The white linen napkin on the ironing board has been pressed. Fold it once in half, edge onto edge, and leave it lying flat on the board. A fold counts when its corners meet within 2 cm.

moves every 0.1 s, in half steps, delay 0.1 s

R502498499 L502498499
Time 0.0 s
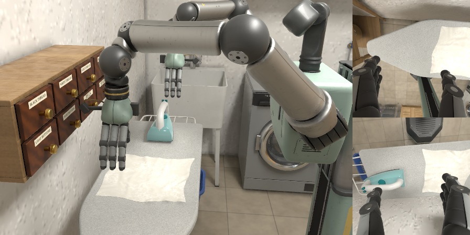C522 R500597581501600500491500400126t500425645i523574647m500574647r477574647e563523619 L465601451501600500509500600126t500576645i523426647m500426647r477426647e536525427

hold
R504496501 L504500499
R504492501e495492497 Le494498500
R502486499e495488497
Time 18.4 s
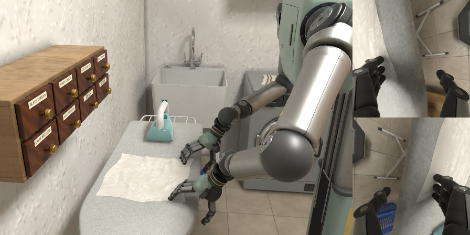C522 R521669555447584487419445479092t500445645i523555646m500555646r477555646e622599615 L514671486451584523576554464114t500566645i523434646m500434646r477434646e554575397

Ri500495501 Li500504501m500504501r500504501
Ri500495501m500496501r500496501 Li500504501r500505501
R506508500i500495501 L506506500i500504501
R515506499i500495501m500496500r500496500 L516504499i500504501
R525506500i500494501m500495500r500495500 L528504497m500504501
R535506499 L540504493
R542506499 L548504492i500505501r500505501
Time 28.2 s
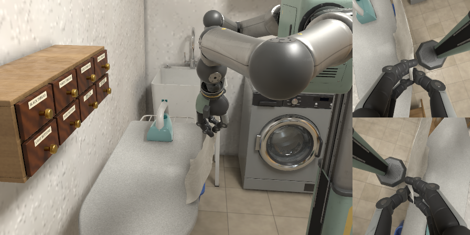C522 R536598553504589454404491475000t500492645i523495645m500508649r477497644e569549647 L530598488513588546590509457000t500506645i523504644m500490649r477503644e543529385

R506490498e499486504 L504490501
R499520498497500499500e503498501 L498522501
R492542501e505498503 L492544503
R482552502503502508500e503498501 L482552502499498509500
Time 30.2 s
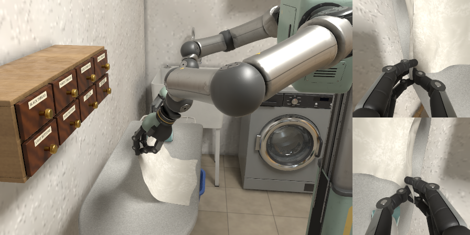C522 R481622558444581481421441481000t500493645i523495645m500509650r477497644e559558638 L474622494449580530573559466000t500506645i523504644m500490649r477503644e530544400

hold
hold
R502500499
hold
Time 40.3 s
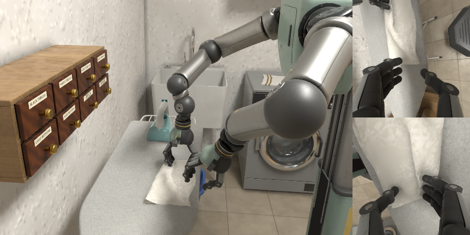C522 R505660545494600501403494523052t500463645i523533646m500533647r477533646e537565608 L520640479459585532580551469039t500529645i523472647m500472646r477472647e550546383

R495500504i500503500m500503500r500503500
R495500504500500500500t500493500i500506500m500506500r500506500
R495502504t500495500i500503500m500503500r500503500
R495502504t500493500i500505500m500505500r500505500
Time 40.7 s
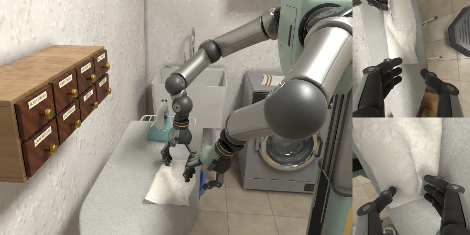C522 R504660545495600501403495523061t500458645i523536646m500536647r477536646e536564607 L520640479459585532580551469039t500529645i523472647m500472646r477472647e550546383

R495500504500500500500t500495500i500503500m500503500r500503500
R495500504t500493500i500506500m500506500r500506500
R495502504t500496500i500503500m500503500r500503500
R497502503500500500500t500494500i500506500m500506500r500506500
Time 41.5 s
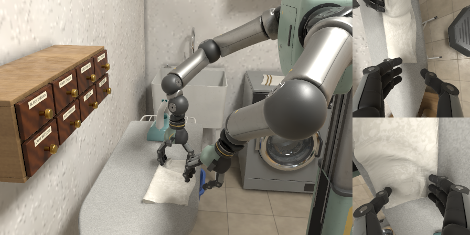C522 R501660546496600501403496523081t500447645i523545646m500546647r477546646e536564606 L520640479459585532580551469039t500529645i523472647m500472646r477472647e550546383

Rt500494500
Rt500496500
Ri500502500
Rt500498500
Rt500499500
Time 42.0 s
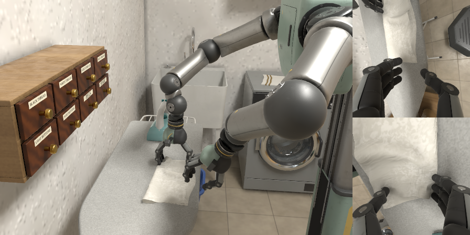C522 R500660546497600501403497523093t500442645i523552647m500553647r477553646e535564606 L520640479459585532580551469039t500529645i523472647m500472646r477472647e550546383

R505500503t500500499
R507496502501500510500
R506494500504500518500t500501500
R505494503505500522500t500502500
R503496503504500520500t500502501
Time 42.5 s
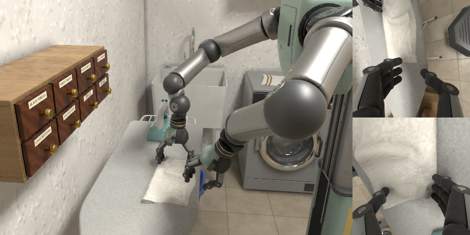C522 R500660546491600502403491523093t500442644i523553647m500553647r477553646e536564608 L520640479459585532580551469039t500529645i523472647m500472646r477472647e550546383

R498500507503500516500t500503501
R495502510503500509500t500504501
R492504513503500508500t500506501
R492502513t500507501
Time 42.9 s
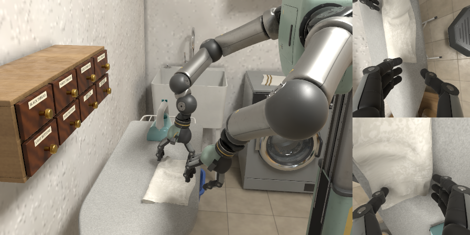C522 R500658547482598504404481523094t500441644i523553647m500553647r477553646e537564609 L520640479459585532580551469039t500529645i523472647m500472646r477472647e550546383

R492502513501500504500t500508501
R494500508t500508501
Rt500507501
Rt500506501
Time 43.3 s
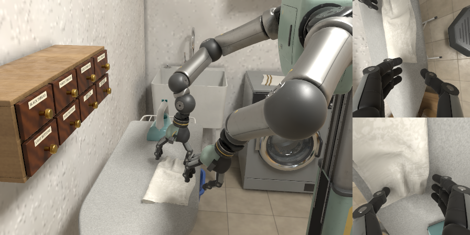C522 R498658548481598504405480523090t500445645i523553647m500553647r477553646e538563610 L520640479459585532580551469039t500529645i523472647m500472646r477472647e550546383

hold
R501500502t500503501
hold
Rt500501501
R501500502t500501500i500499500
R501494502
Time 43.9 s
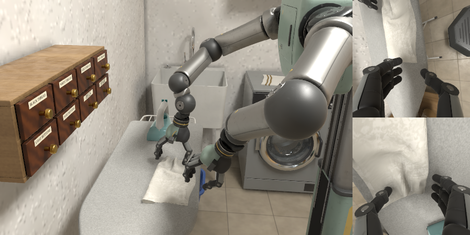C522 R498658549480598504405480523087t500448646i523553647m500553647r477553646e538563611 L520640479459585532580551469039t500529645i523472647m500472646r477472647e550546383

R499484504m500499500r500499500
R501474502t500499499
R506470500t500502500i500498500m500498500r500497500
R510470499t500500499m500498500
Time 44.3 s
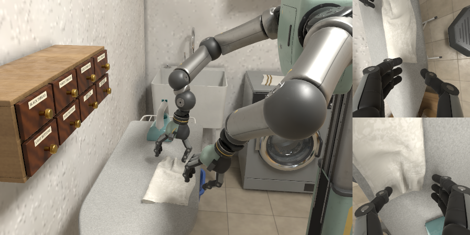C522 R498654549480598504405479523086t500449645i523552647m500552647r477552646e537562611 L520640479459585532580551469039t500529645i523472647m500472646r477472647e550546383

R508474499t500503500i500495500m500495500r500495500
R508480499i500495500m500495500r500495500
R506486500i500495500m500495500r500495500
R504492501t500502500i500496500m500496500r500496500
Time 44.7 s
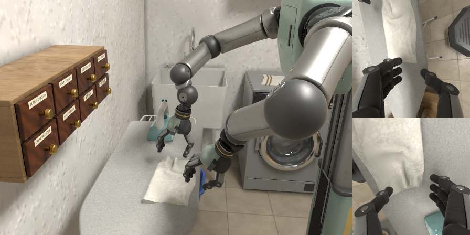C522 R499650548479598504405479523081t500450645i523549647m500548647r477548646e537560612 L520640479459585532580551469039t500529645i523472647m500472646r477472647e550546383

Rt500502500
Rt500503500
Rt500501500i500498500m500498500r500498500
R504498501t500499500i500499500m500499500
R509502501501500502500t500502500i500497500m500497500r500498500
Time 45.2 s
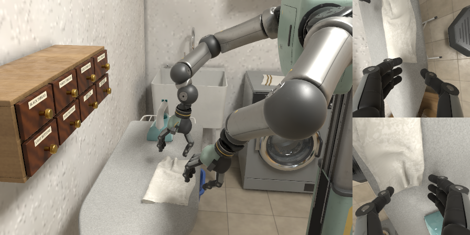C522 R499649548480598505405479523074t500452645i523544647m500544647r477544646e537560612 L520640479459585532580551469039t500529645i523472647m500472646r477472647e550546383

R516508503t500501500i500499500m500499500
R518514504501500504500t500505500i500497500m500497500r500497500
R518516504502500506500t500501500
R518518504t500504500i500495500m500495500r500495500
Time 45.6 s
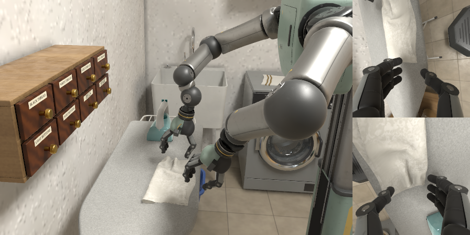C522 R502651549477597505405477522071t500454645i523543647m500543647r477542646e538561613 L520640479459585532580551469039t500529645i523472647m500472646r477472647e550546383

R516520503501500502500t500504500i500495500m500495500r500495500
R511518503501500504500i500495500m500495500r500495500
R508514504t500505500i500495500m500495500r500496500
R505512503t500505500r500497500
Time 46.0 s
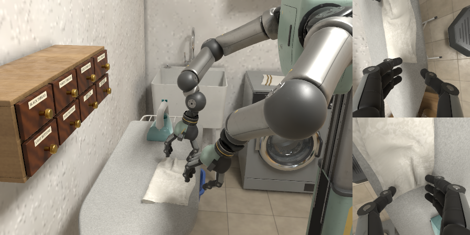C522 R505655549475597506406475522063t500457645i523538647m500538647r477538646e540564613 L520640479459585532580551469039t500529645i523472647m500472646r477472647e550546383

R505512503t500505500
R503508501t500501500i500499500m500499500r500499500
Rt500505499i500497500m500497500r500497500
Rt500502500i500499500m500499500r500499500
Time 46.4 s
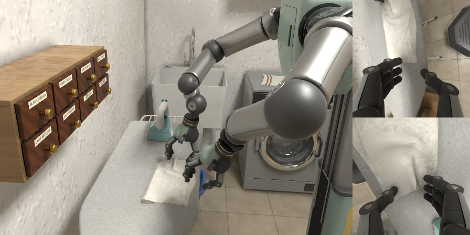C522 R505658550475597506406474522056t500461645i523535647m500535647r477535646e540565613 L520640479459585532580551469039t500529645i523472647m500472646r477472647e550546383

Rt500504500i500498500m500498500r500498500
Rt500501500i500501500m500501500r500501500
R503500501
R503504501499500503500
R503506501
R503504501t500499500i500501500m500501500
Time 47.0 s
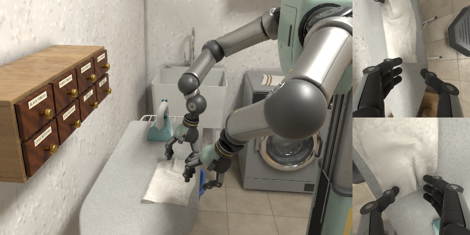C522 R505658549475597506406474522052t500464645i523534647m500534647r477534646e541566614 L520640479459585532580551469039t500529645i523472647m500472646r477472647e550546383

R499504503499500496500t500496500i500503500m500503500r500503500
R495504504497500491500t500497500i500501500m500501500r500501500
R493504504498500488500t500493500i500504500m500504500r500504500
R493502504498500488500t500495501i500501500m500501500r500501500
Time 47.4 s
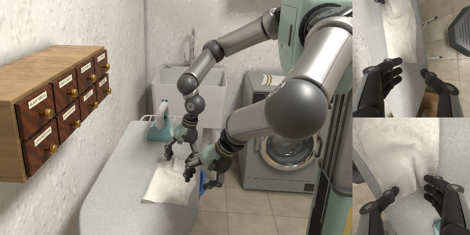C522 R505659550477597505406476522054t500464645i523536647m500535647r477535646e541565614 L520640479459585532580551469039t500529645i523472647m500472646r477472647e550546383

R493502504497500491500t500492501i500504500m500504500r500504500
R494504502497500491500t500495501i500501500m500501500r500501500
R495504504496500489500t500492500i500504500m500504500r500504500
R495504504496500489500t500494500i500502500m500502500r500502500
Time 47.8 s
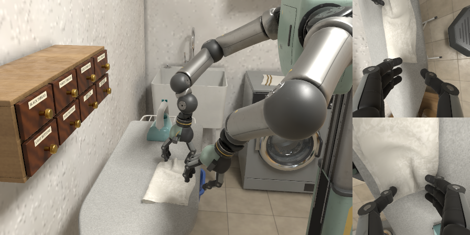C522 R503659550485599503404485523061t500459645i523538647m500538647r477538646e539565612 L520640479459585532580551469039t500529645i523472647m500472646r477472647e550546383

R493504504498500488500t500491500i500505500m500505500r500505500
R494504502498500488500t500494500i500502500m500502500r500502500
R494502502497500492500t500492499i500505500m500505500r500505500
R497500503t500495499i500503500m500503500r500503500
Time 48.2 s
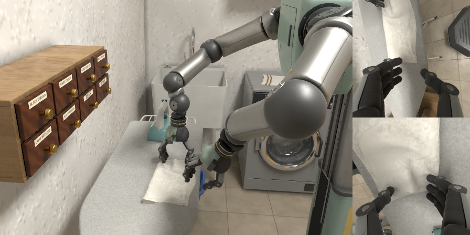C522 R501660551495600501403495523070t500453645i523541647m500541647r477541646e538564610 L520640479459585532580551469039t500529645i523472647m500472646r477472647e550546383

R497500503500500500500t500495500i500506500m500506500r500506500
R497502503i500508500m500508500r500508500
Rt500497500i500509500m500509500r500509500
R501502502
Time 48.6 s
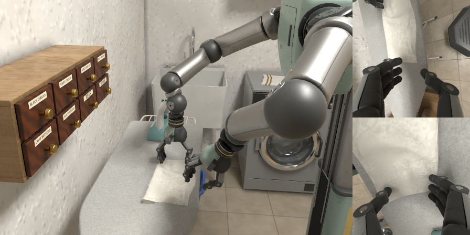C522 R500661551497600500403497523082t500447645i523547647m500547647r477547647e537564609 L520640479459585532580551469039t500529645i523472647m500472646r477472647e550546383

R503504501t500498500
Rt500497500i500505500m500504500
hold
Ri500505499m500504499
Rt500496500i500506499m500505499
Rt500497500i500505499m500504499r500499500
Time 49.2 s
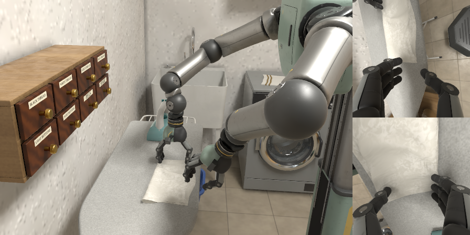C522 R500661551498600500403498523087t500446645i523551647m500551647r477553647e537564609 L520640479459585532580551469039t500529645i523472647m500472646r477472647e550546383

R503494501
R503482501i500503500
R503468501t500500501i500501500m500500501
R503456501t500501500i500498500m500498500e490472508
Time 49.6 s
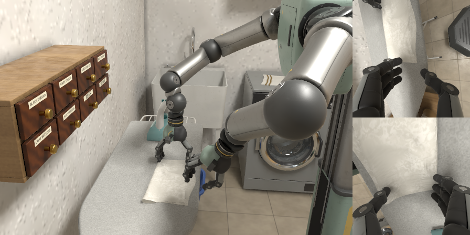C522 R500659551498600500403498523093t500444645i523555646m500555646r477553647e537564610 L520640479459585532580550469039t500529645i523472647m500472646r477472647e550546383

R510446505501498504500t500502500e486452515
R524436509503496508500i500497500m500498500e487438525
R542432518502492512500e494426538
R557434525504488518500e506430549
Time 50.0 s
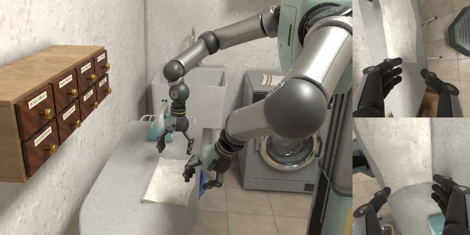C522 R501650551495600501403495522090t500445645i523554646m500553646r477553647e535554614 L520640479459585532580551469039t500529645i523472647m500472646r477472647e550546383

R569446530505484522500e515442550
R578458531503482522500e541500554
R571468531503484520500e564558554
R563478530503486520500e564560548
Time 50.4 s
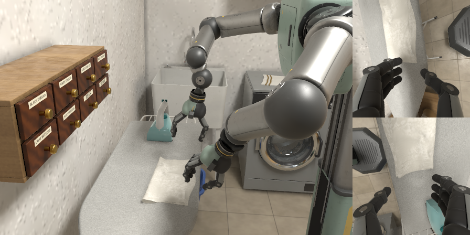C522 R515636558479598502403479510089t500446645i523553646m500552646r477553647e540545625 L520640479459585532580551469039t500529645i523472647m500472646r477472647e550546383

R546486525501488516500
R533492516502492512500
R519496506
R508500499501498502500
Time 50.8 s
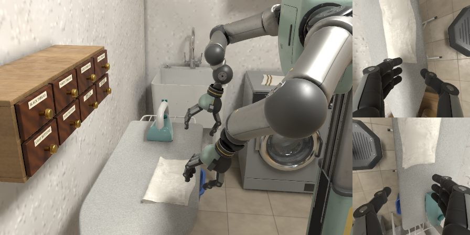C522 R525632563467594500406467502089t500446645i523553646m500552646r477553647e550552634 L520640479459585532580551469039t500529645i523472647m500472646r477472647e550546383

R502500499
hold
hold
hold
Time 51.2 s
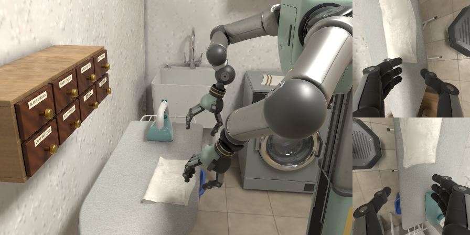C522 R526632563465594500406465501089t500446645i523553646m500552646r477553647e551553634 L520640479459585532580551469039t500529645i523472647m500472646r477472647e550546383

hold
hold
hold
hold
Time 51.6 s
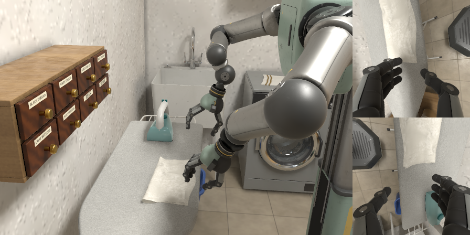C522 R526632563465594500406465501089t500446645i523553646m500552646r477553647e551552634 L520640479459585532580551469039t500529645i523472647m500472646r477472647e550546383

hold
hold
hold
hold
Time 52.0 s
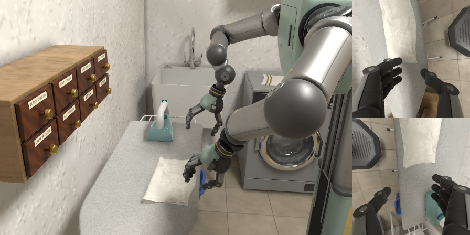C522 R526632563465594500406465501089t500446645i523553646m500552646r477553647e551552634 L520640479459585532580551469039t500529645i523472647m500472646r477472647e550546383

done
